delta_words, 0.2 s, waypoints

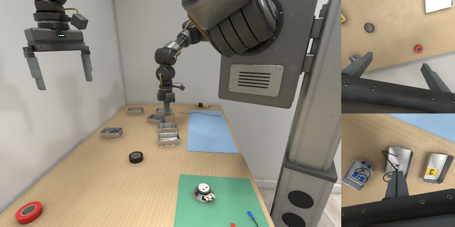R -29 333 859, -1 100 0, 43 0 -90, 1. L -273 78 456, 0 100 0, -58 0 -81, 110. Base. Camera 433, -1 36 93, 100 3 0

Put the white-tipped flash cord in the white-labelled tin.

R down 8 ccw 27 open 1 L down 1 B500500500
